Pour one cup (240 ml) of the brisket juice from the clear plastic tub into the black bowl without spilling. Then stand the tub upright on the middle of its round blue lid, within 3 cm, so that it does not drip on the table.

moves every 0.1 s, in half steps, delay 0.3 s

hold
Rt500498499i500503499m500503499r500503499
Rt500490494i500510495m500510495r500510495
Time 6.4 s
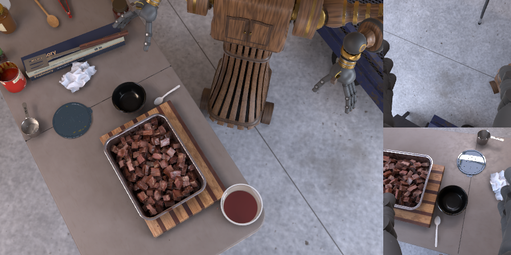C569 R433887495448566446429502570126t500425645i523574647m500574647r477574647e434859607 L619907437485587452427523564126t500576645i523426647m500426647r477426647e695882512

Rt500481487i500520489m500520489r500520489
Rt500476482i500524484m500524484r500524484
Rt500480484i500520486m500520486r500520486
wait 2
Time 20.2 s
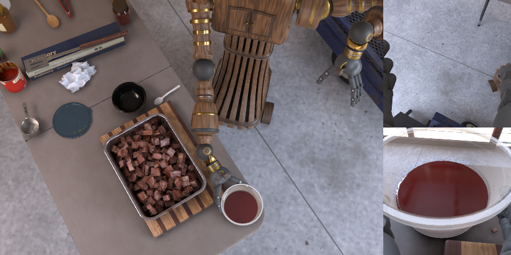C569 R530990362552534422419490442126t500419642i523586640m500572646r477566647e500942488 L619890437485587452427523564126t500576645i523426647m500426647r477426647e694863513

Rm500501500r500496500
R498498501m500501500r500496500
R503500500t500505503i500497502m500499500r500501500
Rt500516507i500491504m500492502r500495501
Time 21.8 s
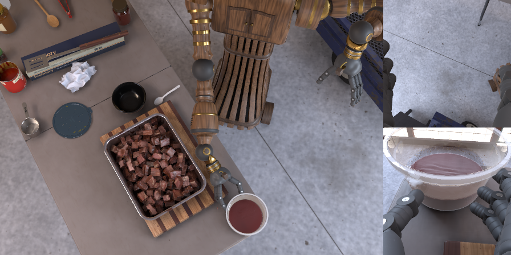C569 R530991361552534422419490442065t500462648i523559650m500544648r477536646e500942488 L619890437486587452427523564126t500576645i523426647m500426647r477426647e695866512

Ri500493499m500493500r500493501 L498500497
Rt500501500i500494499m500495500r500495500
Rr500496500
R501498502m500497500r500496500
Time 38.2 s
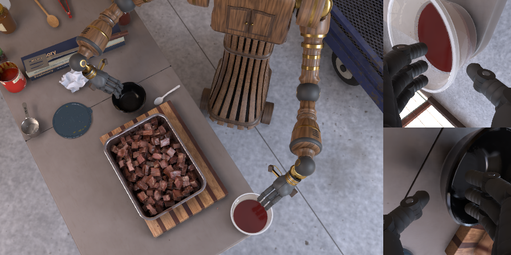C569 R399989486550585483580447472043t500469645i523530647m500530647r477530646e417932568 L563980357448577462562564546047t500533645i523469646m500469646r477469646e607948463

Ri500495500m500495500r500496500 L499510498t500495500i500505500m500505500r500505500
Rt500505500i500495500m500495500r500496500 L500504500t500495500i500505500m500505500r500505500
Rt500505500i500495500m500495500r500496500 L500500500t500495500i500504500m500504500r500504500
Ri500495500m500495500r500496500 Lt500495500i500504500m500504500r500504500
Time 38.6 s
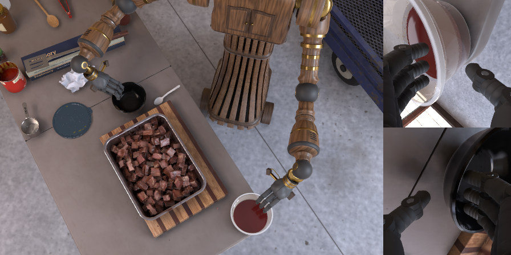C569 R400992486550585482580447472038t500471645i523527647m500527647r477527646e418934567 L562987356448577462561564546042t500531645i523471646m500471646r477471646e606948463

Rt500505500i500495500m500495500r500496500 Lt500495500i500504500m500504500r500504500
Rt500505500i500495500m500495500r500496500 Lt500495500i500504500m500504500r500504500
Ri500495500m500495500r500496500 Lt500495500i500504500m500504500r500504500
Rt500505500i500499500m500495500r500496500 Lt500495500i500504500m500504500r500504500
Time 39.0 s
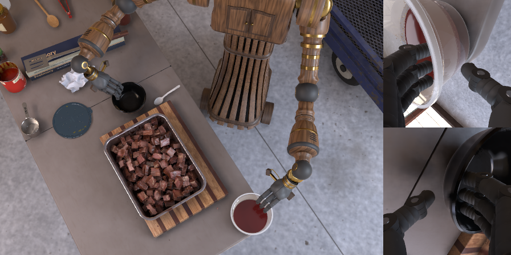C569 R400992486550585482580447472028t500476645i523521647m500521647r477523646e418934567 L562988356448577462562564546032t500526645i523476646m500476646r477476646e606948463

Rt500504500m500495500r500496500 Lt500495500i500504500m500504500r500504500
R497500500t500504500m500495500r500496500 Lt500495500i500504500m500504500r500504500
Rt500504500m500495500r500496500 Lt500495500i500504500m500504500r500504500
R499500498t500504500m500495500r500496500 Lt500495500i500504500m500504500r500504500
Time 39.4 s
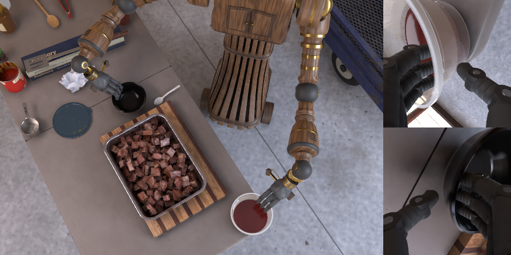C569 R400992486550585482580447472017t500481645i523518647m500516647r477518646e418934567 L562988356448577462562564546022t500521645i523480646m500480646r477480646e606948463

Rt500504500m500500499r500501500 Lt500495500i500504500m500504500r500504500
Rt500504500m500500499r500501500 Lt500495500i500504500m500504500r500504500
Rt500504500 Lt500501500i500504500m500504500r500504500
Rt500504500 Lt500501500i500504500m500504500r500499500
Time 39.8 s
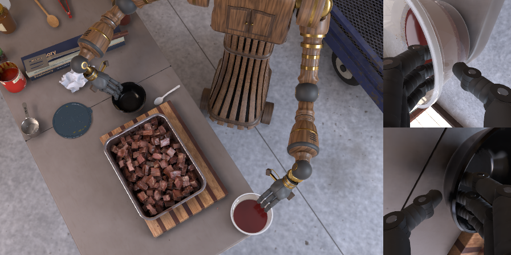C569 R400992486550585483580447472009t500485645i523519647m500512647r477515647e419934567 L562988356448577462562564546012t500515645i523485646m500485646r477485646e606948463

Rt500504500 Li500505500m500504500
Rt500504500 Li500505500m500504500r500499500
R501498502t500503498i500497499m500498499r500498499 Li500499500m500505500
R501494502t500513493i500491497m500492497r500492497 L500496500t500499499i500501499m500502500
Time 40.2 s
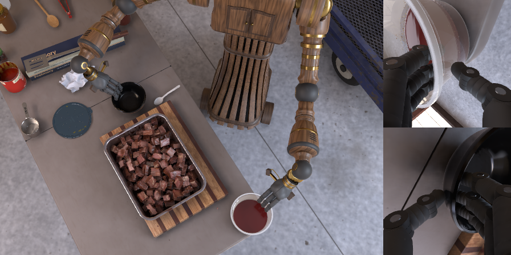C569 R400992486550585483580447472005t500489645i523518647m500512646r477516647e419934567 L562988356448577462562564546007t500515645i523489647m500489646r477487647e606948463

R500488500t500523486i500486495m500486494r500486495 L500492500t500491497i500505498m500503499r500504499
R500480500t500526483i500484494m500485493r500485494 L500484500t500483493i500510496m500506497r500508497
R500470500 L501476502t500478489i500512495m500509495r500511495
R500462503t500524485m500485494r500485494 L501468502t500477488i500514494m500511494r500512495
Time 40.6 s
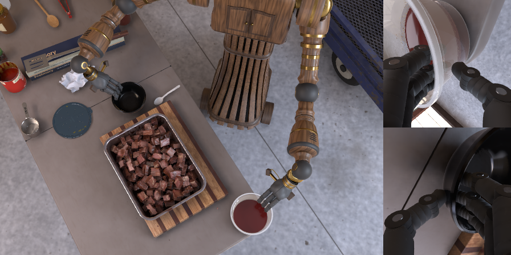C569 R400991486550585483580447472002t500492644i523517646m500511646r477515646e418934567 L562988356448577462562564546004t500515645i523490647m500493647r477486647e606948462

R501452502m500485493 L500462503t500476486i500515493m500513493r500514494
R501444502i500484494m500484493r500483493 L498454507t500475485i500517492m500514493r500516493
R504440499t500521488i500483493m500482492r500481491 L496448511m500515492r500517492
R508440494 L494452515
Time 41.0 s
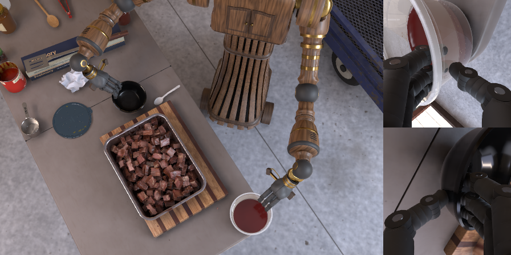C569 R400986486549585483581448472000t500494642i523517647m500511646r477515647e417931568 L562984356449577462562564546000t500511644i523491647m500494646r477487647e606948462

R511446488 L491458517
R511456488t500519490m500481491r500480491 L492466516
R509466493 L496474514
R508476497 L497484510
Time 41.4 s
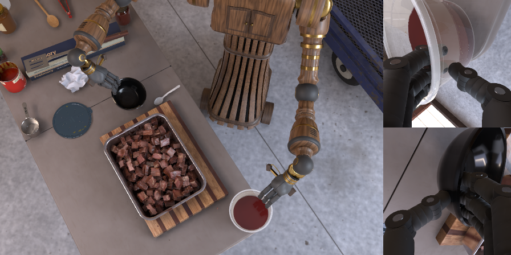C569 R400974485549585483581448472000t500496641i523517647m500512647r477516648e413924570 L561975358449577462562563546000t500511644i523491647m500493646r477487647e606948462

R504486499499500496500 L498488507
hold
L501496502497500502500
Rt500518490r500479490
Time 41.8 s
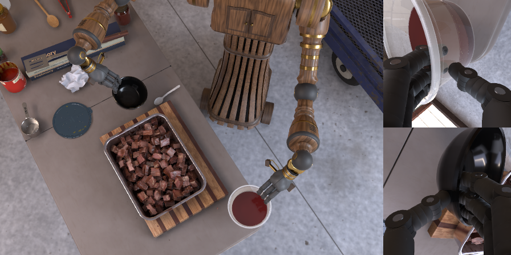C569 R402967483549585483581448472000t500496641i523517647m500512647r477516647e412922569 L559970360449577462562563546000t500511643i523491647m500494646r477487647e605949463

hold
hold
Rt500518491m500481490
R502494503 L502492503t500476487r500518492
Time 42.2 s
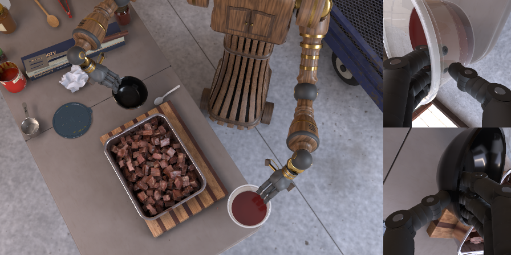C569 R402967482550585483580447472000t500496641i523517647m500512647r477516647e413922569 L559969360449577462562564546000t500511643i523491647m500494646r477487647e605949463

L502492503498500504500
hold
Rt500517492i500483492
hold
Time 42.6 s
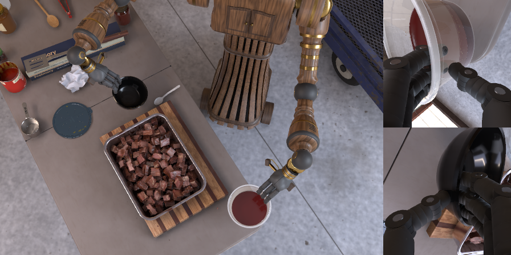C569 R403967482550585483580447472000t500496641i523517647m500512647r477516647e413922569 L559969360449577462562564546000t500511644i523491647m500494646r477487647e605949463

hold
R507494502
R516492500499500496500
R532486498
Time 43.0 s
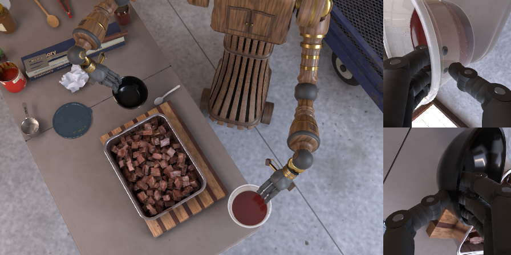C569 R403967482550585483580447472000t500495642i523517647m500512647r477516647e412922569 L559969360448577462562564546000t500511644i523491647m500494646r477487647e606949463

R547482495499500493500
R566476493500500490500t500516493r500478489
R584470490500500490500
R592470488500500490500
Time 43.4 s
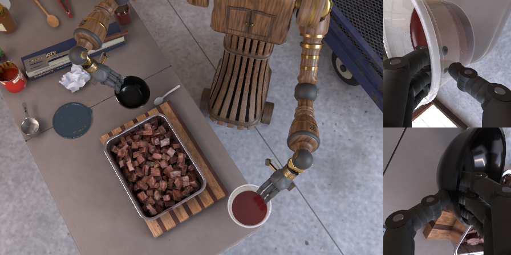C569 R406966482551584483580446472000t500495642i523517647m500512647r477516647e412921570 L559969360448577462562564546000t500511644i523491647m500494646r477487647e606949463

R593472485498500488500
R592476481500502487500
R591482473498504488500
R589490468497506490500
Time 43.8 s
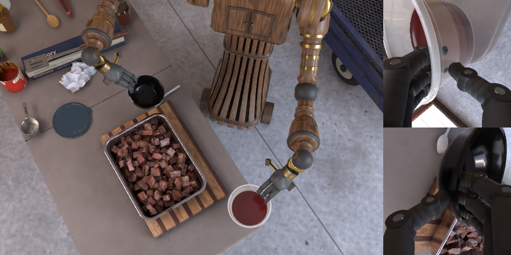C569 R423961479556581483576442472000t500495642i523517647m500512647r477516647e412920572 L559969360448577462562564546000t500511644i523491647m500494646r477487647e606949463

R588494463497506490500
R587498459497508490500t500515493i500482492m500480489 Lt500477488i500518491r500519491
R586502454497510490500
R582506452495510491500
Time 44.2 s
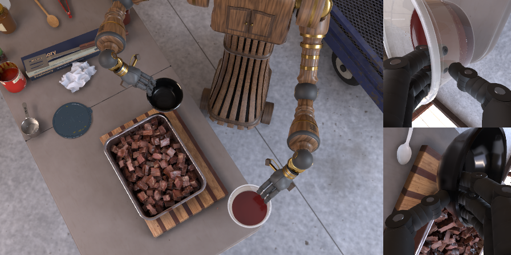C569 R444957473560577482571437470000t500495642i523517647m500511647r477516647e416931568 L559969360448577462562564546000t500511644i523491647m500494646r477487647e606949463

R580508449497512492500
R579512448497512492500
R579514448497512492500
R579516448495512494500
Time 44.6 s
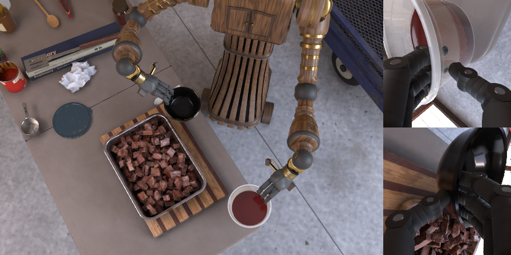C569 R464959461564573475565432466000t500495642i523517647m500511647r477516647e435954552 L559969360448577462562564546000t500511644i523491647m500494646r477487647e606949463

R576518447495512494500t500514494r500478488
R573524447495512494500
R571528448495512494500
R564534449496512495500
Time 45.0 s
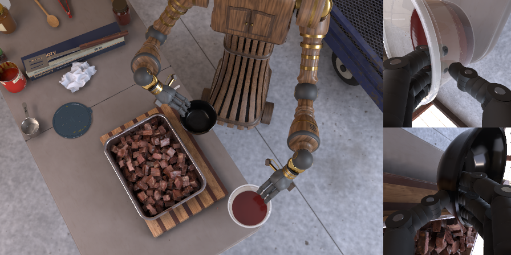C569 R480962450564570469559429462000t500495642i523517647m500511647r477516647e452964542 L559969360448577462562564546000t500511644i523492647m500494646r477487647e606949463

R557538452498510497500
R544540460499508498500
R532538467499506498500
R523532474
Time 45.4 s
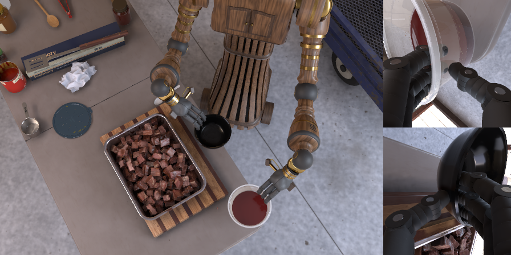C569 R495969438563568462553426458000t500495642i523517647m500511647r477515647e475971533 L559969360448577462562564546000t500511644i523492647m500494646r477487647e606949463

R518524481497504500500
R514514489
R509508495498502497500
hold
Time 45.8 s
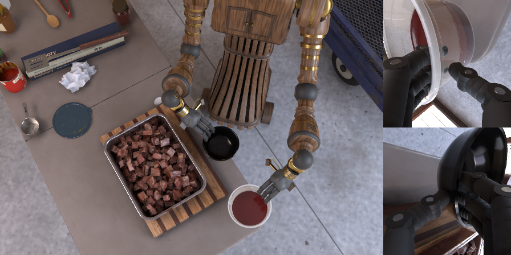C569 R503979429562567460551427456000t500495642i523517647m500511647r477515647e488972529 L559969360448577462561564546000t500511644i523492647m500494646r477487647e606949463

R500498503
R498496501
hold
Lt500478489r500519490
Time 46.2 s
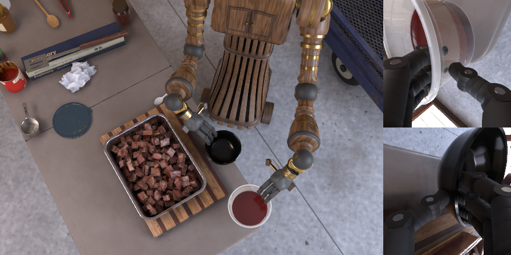C569 R505982427561567458550426455000t500495642i523517647m500511647r477515647e491972529 L559969360448577462561564546000t500511644i523492647m500494646r477487647e606949463

hold
R500498503i500482491m500479488r500478488
R500504503
R497512502
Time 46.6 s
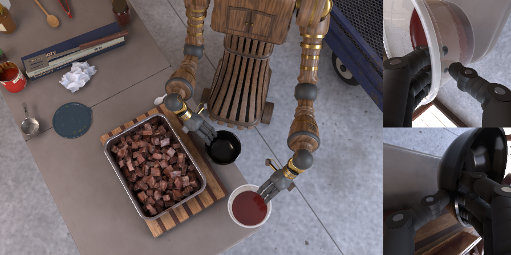C569 R505982427561567458550426455000t500495642i523517647m500511647r477515647e491972529 L559969360448577462561564546000t500511644i523492647m500494646r477487647e606949463

R496518501
R497522500
R498522501
R500520503
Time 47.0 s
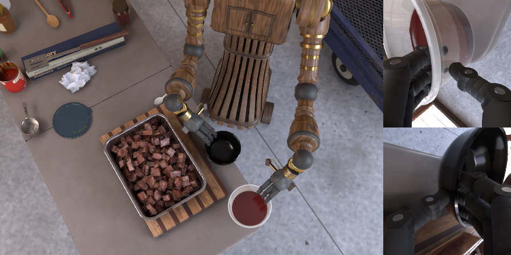C569 R505983427561567458550426455000t500495642i523516647m500511647r477515647e490972529 L559969360448577462561564546000t500511644i523492647m500494646r477487646e606949463

R500514503
R500510503
R500504503497500500500
R500500503
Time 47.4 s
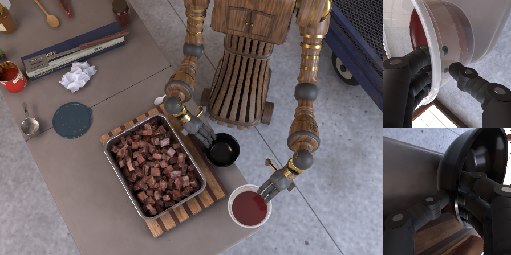C569 R504989426561567458550426455000t500495642i523516647m500511647r477515647e490973531 L559969360448577462561564546000t500511644i523492647m500494646r477487646e606949463

hold
hold
hold
hold
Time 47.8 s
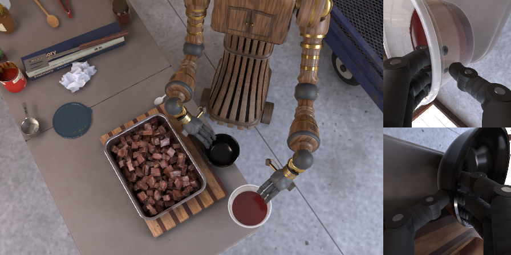C569 R504991426561567458551426456000t500494642i523516647m500511647r477515647e490973531 L559969360448577462561564546000t500511644i523492647m500494646r477487646e606949463

R498496501
hold
R498496501
hold
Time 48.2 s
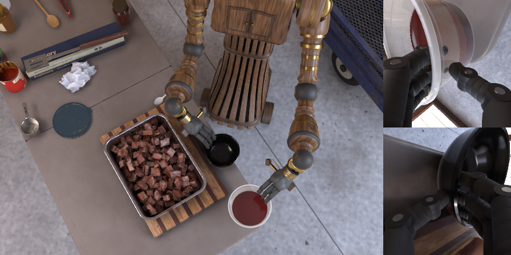C569 R504991426561567458551426456000t500494642i523516647m500511647r477515647e490973531 L559969360448577462561564546000t500511644i523492647m500494646r477487646e606949463

hold
hold
R498496501500502500500t500512495i500487494m500485492r500484492 L499494506
R498494501t500504499i500496499m500495498r500494498 L499492506498502501500
